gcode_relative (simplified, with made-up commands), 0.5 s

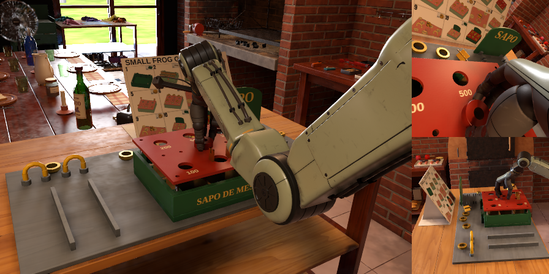R 755 54 139, 0 -1 -100, 85 -53 0, 40, tips 19 26 148, 32 86 150, 8 85 150, -13 52 67. Base. Camera -85 308 522, 88 -27 -39, -28 -96 3

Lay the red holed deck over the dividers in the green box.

G91 G1 X0.9 Y0.2 Z-3.8 A0.0 B0.0 C0.0 S25.7
